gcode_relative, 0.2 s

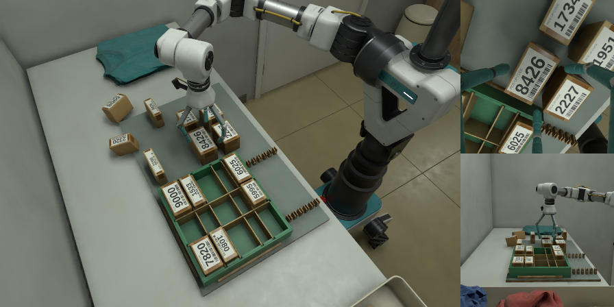R 520 -284 102, 0 0 -100, -100 1 0, 96, tips 0 -54 200, 47 28 199, -47 27 199. Base. Camera 751 301 875, -28 -50 -82, -87 50 -1

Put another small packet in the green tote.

G91 G1 X0.3 Y0.2 Z-4.9 A0.0 B0.0 C0.0 S95.6
